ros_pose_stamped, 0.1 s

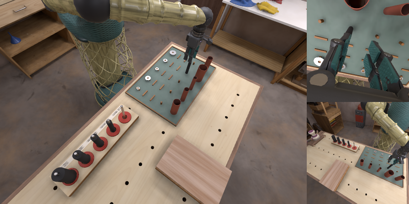R 689 243 1079, 0 -1 -100, 24 -97 1, 38. Base. Camera 1072 -382 1697, -37 35 -86, 63 78 4
pose: {position: {x: 0.6890, y: 0.2431, z: 1.0792}, orientation: {x: 0.993, y: 0.120, z: -0.002, w: 0.003}}
gripper: {position: 0.0384}
base: {forward: 0.0000, left: 0.0000, turn_left: 0.000}

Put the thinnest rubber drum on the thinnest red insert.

pose: {position: {x: 0.6870, y: 0.2707, z: 1.0619}, orientation: {x: 0.992, y: 0.127, z: 0.000, w: 0.001}}
